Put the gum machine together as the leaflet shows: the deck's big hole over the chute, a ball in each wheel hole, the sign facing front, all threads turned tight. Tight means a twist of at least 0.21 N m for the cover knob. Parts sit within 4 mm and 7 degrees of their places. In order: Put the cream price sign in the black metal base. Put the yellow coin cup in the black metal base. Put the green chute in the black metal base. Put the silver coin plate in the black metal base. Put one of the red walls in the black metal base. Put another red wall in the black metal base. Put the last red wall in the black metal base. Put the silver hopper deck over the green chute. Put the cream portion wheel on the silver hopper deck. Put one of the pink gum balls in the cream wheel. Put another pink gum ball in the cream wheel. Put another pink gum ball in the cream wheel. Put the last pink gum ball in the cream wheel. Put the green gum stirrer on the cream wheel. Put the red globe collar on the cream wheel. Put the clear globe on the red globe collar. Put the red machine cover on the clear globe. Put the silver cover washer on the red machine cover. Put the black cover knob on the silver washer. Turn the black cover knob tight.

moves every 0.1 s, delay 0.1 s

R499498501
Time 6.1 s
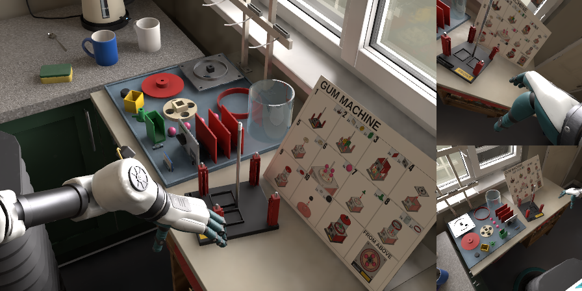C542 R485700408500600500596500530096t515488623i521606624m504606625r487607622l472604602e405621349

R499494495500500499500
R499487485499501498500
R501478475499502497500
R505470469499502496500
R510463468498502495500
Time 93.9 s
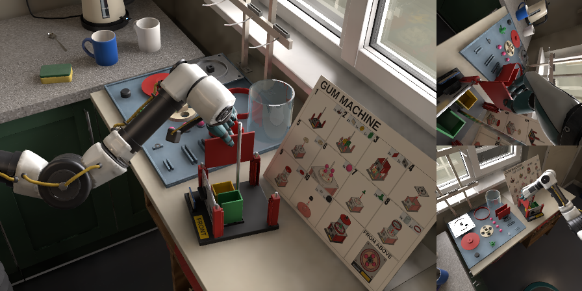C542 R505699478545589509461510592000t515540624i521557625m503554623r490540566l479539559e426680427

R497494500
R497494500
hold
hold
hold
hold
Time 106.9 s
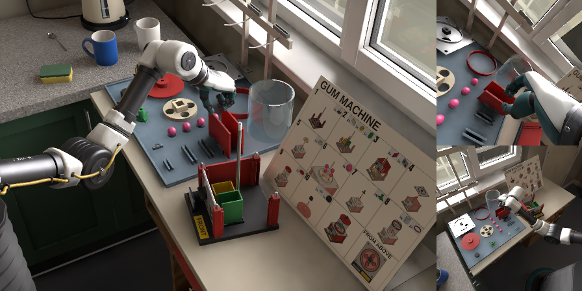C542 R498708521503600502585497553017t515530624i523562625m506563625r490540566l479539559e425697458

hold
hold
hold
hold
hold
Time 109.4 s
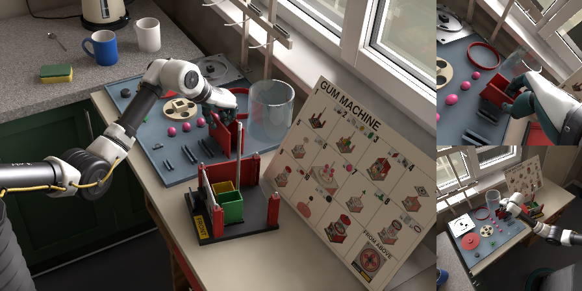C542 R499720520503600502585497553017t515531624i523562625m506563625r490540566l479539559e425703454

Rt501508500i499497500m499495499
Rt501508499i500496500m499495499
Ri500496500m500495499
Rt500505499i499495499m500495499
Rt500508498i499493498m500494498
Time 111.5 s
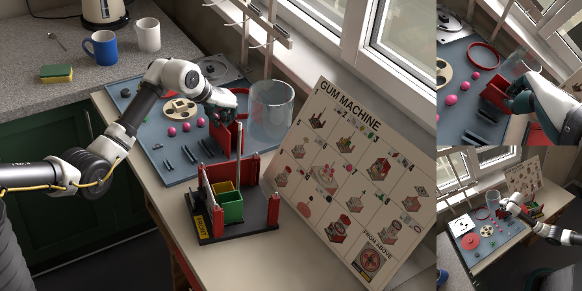C542 R500719520503600502585497553000t515540624i521556625m503554624r490540566l479539559e425702454

R508461480501494501500
R513454470500486503500
R516451465499478504500
R523452461498473503500
R530457458498472501500
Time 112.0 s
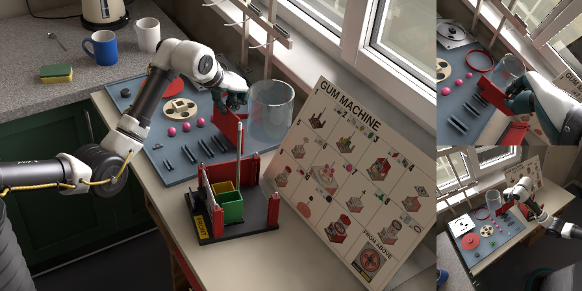C542 R505699509499600502574499567000t515540624i521556625m503554623r490540566l479539559e437695449

R535465456497473500500
R538473454497474498500
R538480451498476496500
R535485447500477495500
R527491441501475496500
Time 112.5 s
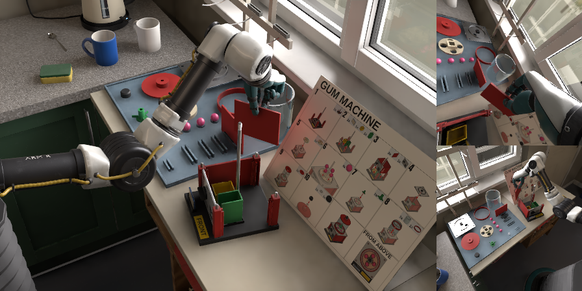C542 R523684487501600497536503593000t515540624i521556625m503554623r490540566l479539559e454675436

R517497438502473497500
R500503437503472499500
R484508440503472501500
R471513451502475503500
R464516464501479504500
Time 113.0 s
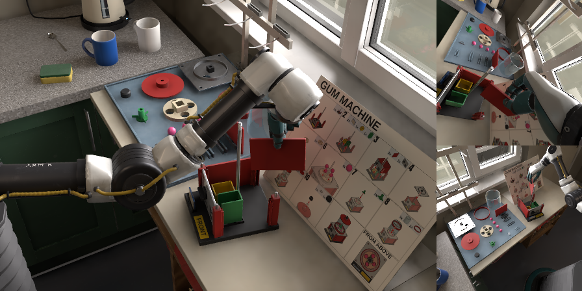C542 R529684457505600502491498600000t515540624i521556625m503554623r490540566l479539559e462668415

R465517477500486504500
R472515487500492503500
R482509495
R490504499500499502500
hold
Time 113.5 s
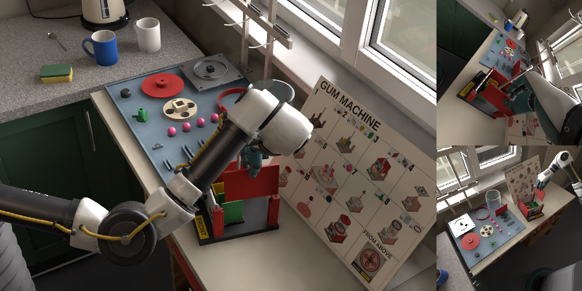C542 R516692445500600504469496595000t515540624i521556625m503554623r490540566l479539559e460675391

hold
hold
hold
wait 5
R497498500
hold
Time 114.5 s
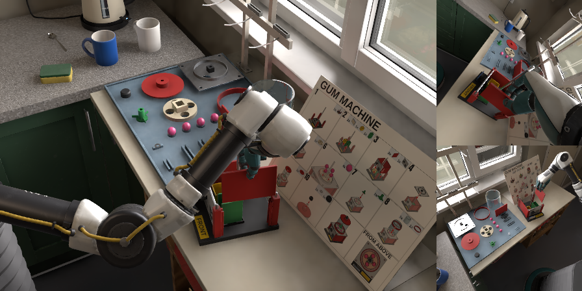C542 R515692446499600504468496595000t515540624i521556625m503554623r490540566l479539559e460675391

hold
hold
R498500500501497499500
R497502499501495499500
R496502499501494499500
R496502499501494499500
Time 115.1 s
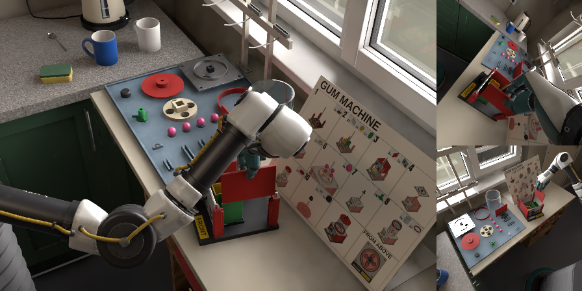C542 R515693446499600505465495594000t515540624i521556625m503554623r490540566l479539559e460675391

R496503500
R496504500500499499500
R495503499500500499500
R495501498
R498500499500500502500
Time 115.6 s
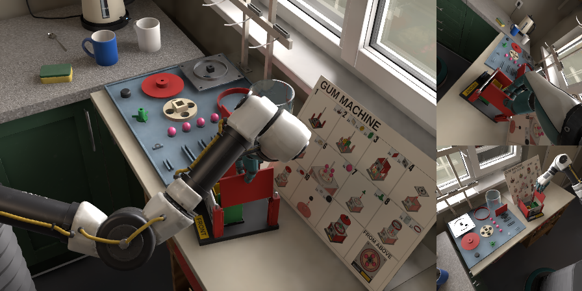C542 R514696446500600505460495592000t515540624i521556625m503554623r490540566l479539559e460676389

R501501500499500505500
R502501502
R501500502499500502500
R499499500499500501500
hold
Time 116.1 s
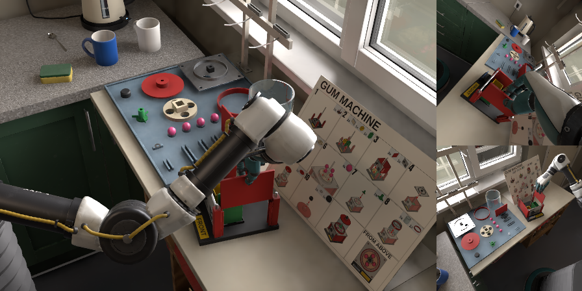C542 R515697446496600504460494592000t515540624i521556625m503554623r490540566l479539559e460676394

hold
hold
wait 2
R498498500500499500500
R498501499
R498503499
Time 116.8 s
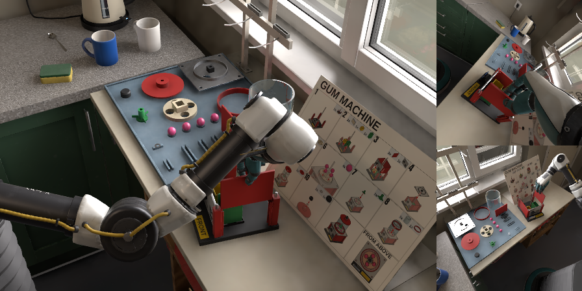C542 R515697446495600504460495591000t515540624i521556625m503554623r490540566l479539559e461676395

R498502499
hold
hold
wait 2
R498507499
R498516499
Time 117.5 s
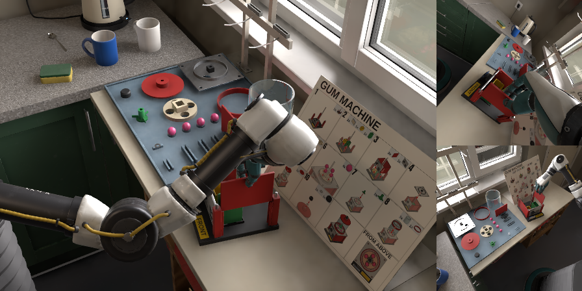C542 R515698446495600504460494591000t515540624i521556625m503554623r490540566l479539559e460677395

R498524499
R498527500
R498528500
R498525500
R498520500
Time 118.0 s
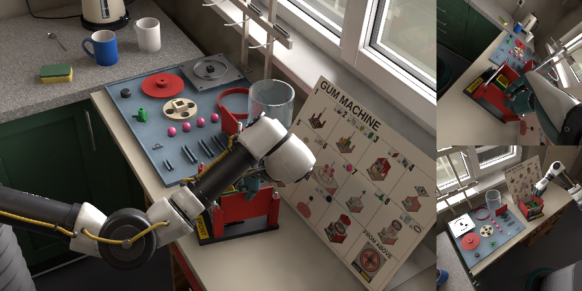C542 R515710446494600504460494591000t515540624i521556625m503554623r490540566l479539559e459681393

R497514500
R497507499
R498502499
hold
hold
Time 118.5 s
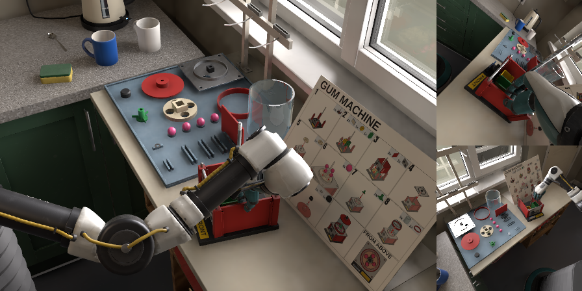C542 R515718446495600504460494591000t515540624i521556625m503554623r490540566l479539559e458683392

R498498500
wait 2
Rt499502499i500497499m501498499
Rt499500500i500499500m500499500
Rt500498500i500502500m499502500
R498496499t500497500i499505500m499504500
R498487499t500493500i500507500m500508501
R500478499500501500500t500493500i502505500m502507501
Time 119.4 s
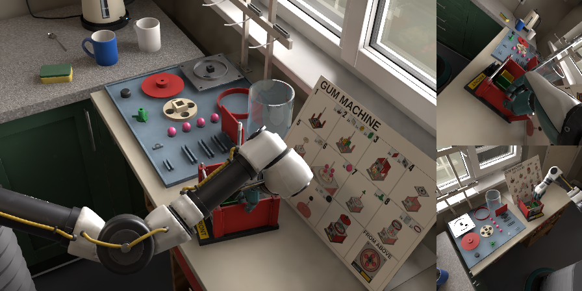C542 R515718446495600504460494591005t515538624i521558625m502556623r490540566l479539559e458683393

R506470503500504501500t500495500i502502500m502504501
R513467509501508502500i502500500m502501501
R516466525503515502500m502500501
R513469540503522503500
R505475551504527503500
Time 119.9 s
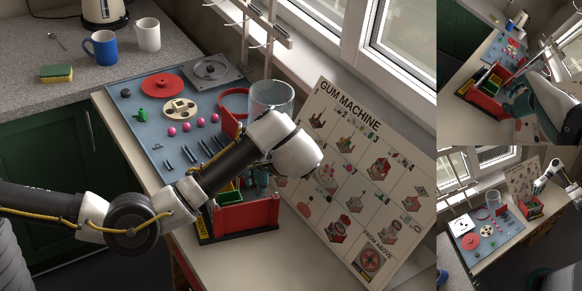C542 R521703452493599507474491596017t515531624i523563625m505562625r490540566l479539559e461677404

R496481556504528502500
R489487557504529502500
R486491557503529502500
R485495556502529502500
R484498557501529502500
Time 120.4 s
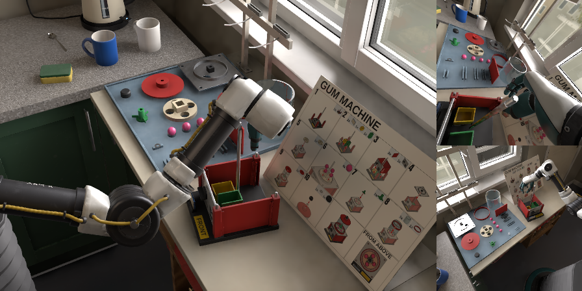C542 R519696480493599516523486596017t515531624i523563625m506562625r490540566l479539559e456688414

R484500558500530503500
R484502558499530503500
R484506557498528504500
R484510557498527504500
R485517550498524504500
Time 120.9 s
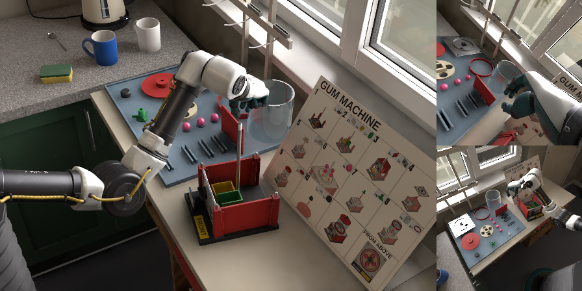C542 R513697507495598518564489576017t515531624i523563625m506562625r490540566l479539559e445693438

R488523540498520503500
R493526523499514502500
R496524509500508501500
R498516501
R498507500500501500500
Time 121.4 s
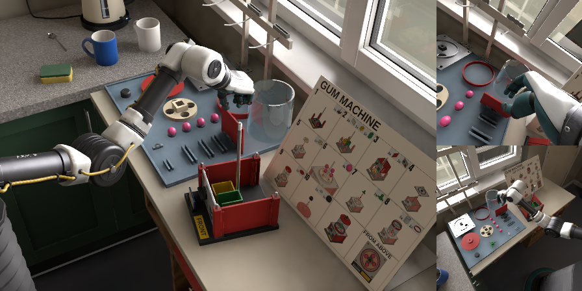C542 R508708524495598517585495553017t515531624i523563625m506562625r490540566l479539559e434693454

hold
hold
hold
R499498499
hold
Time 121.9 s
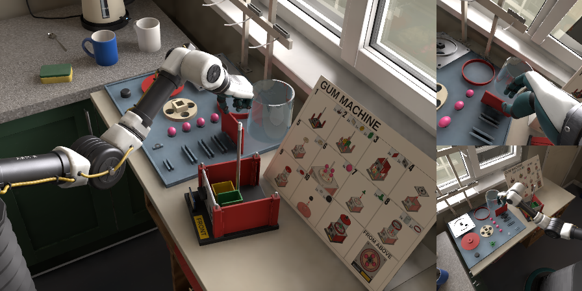C542 R508711524495598517585495552017t515531624i523563625m506562625r490540566l479539559e433693454

hold
hold
R499508499
R500518500
R499523500
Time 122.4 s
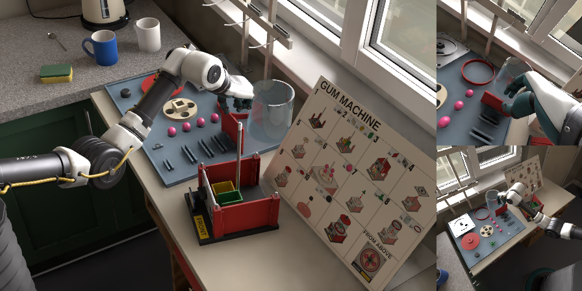C542 R508712524495598517585495552017t515531624i523563625m506562625r490540566l479539559e433694454

R499518500
R498510499
hold
hold
hold
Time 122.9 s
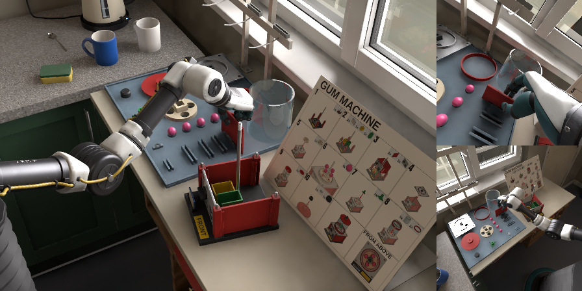C542 R508720524495598517585495552017t515531624i523563625m506562625r490540566l479539559e432697452

hold
hold
hold
R499498499
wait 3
Rt500507500i498497500m499494499
hold
Rt500508500i499496500
Rt501508499i500495499m499494498
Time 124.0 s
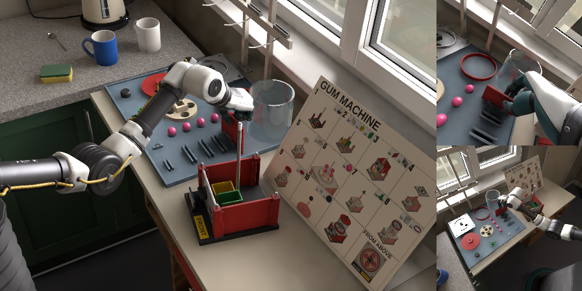C542 R509720524495598517585495552007t515537624i522560626m505557625r490540566l479539559e432697452

Ri500495499m499494498
Rt501507498i499494498m499494497
Rt501509496i499494498m500493496
Rt501511496i499494498
Rt501513495i499494498m501493496
Rt501515495i499494498
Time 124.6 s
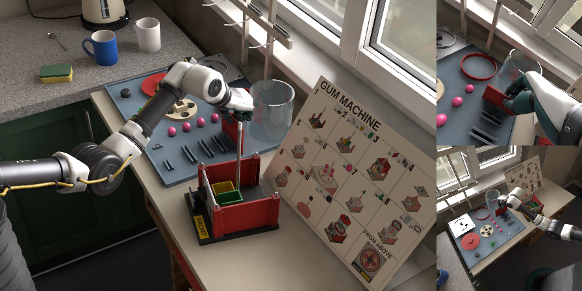C542 R509720524495598517585495552000t515540624i521556625m504554623r490540566l479539559e432697452

Ri500493497
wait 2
R499488500
R499478499500501500500
R503467493500502499500
R507465484500502499500
